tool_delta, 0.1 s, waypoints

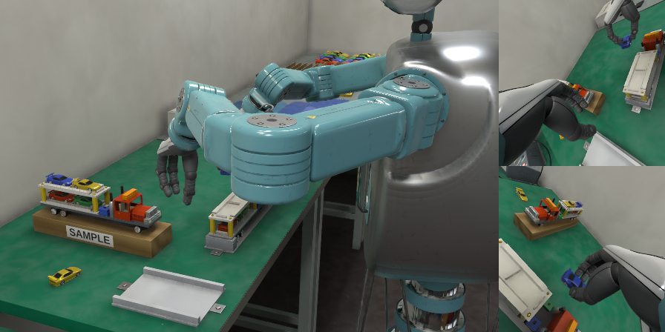R -47 462 1221, 0 100 0, -97 0 23, 22, tips 15 28 124, 23 65 125, 6 64 125. L -129 420 954, 0 100 0, 63 0 -78, 36, tips 15 -21 124, 24 -72 126, 7 -72 125. Base. Camera 589, 0 36 93, 100 -1 0

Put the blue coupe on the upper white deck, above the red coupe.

R588477501500500504486t500512497i499495499m500494497 L500500501500500500499t500500500i500500500m499500500 B500500500
